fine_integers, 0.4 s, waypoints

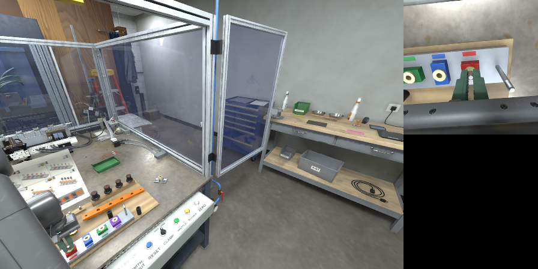R 513 19 65, 0 0 -100, 0 100 0, 8. Base. Camera -106 -68 707, 61 -67 -42, -74 -67 0
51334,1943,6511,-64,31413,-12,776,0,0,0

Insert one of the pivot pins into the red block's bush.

51317,1920,6001,-61,31407,-12,2175,2,-13,-4
